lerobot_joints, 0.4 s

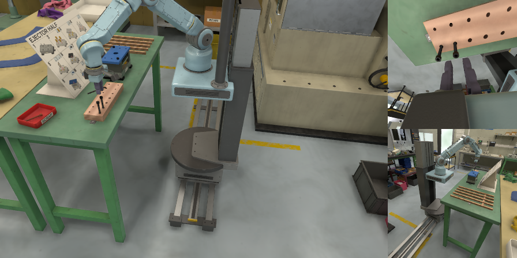R joints -43 47 12 77 -29 68 42, 456 465 943, 0 -1 -100, -7 -100 1, 19. Torso joints 514. Base. Camera 17 1475 1597, 2 -78 -63, -100 -7 4
{"j1.pos": -43.1, "j2.pos": 46.5, "j3.pos": 11.7, "j4.pos": 77.1, "j5.pos": -29.1, "j6.pos": 67.8, "j7.pos": 42.4, "grip.pos": 26, "t1.pos": 514.3, "forward.pos": 0.0, "left.pos": 0.0, "turn_left.pos": 0.0}

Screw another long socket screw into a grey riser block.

{"j1.pos": -43.2, "j2.pos": 47.6, "j3.pos": 11.6, "j4.pos": 77.9, "j5.pos": -28.6, "j6.pos": 65.4, "j7.pos": 43.3, "grip.pos": 26, "t1.pos": 514.3, "forward.pos": 0.0, "left.pos": -0.1, "turn_left.pos": 0.0}
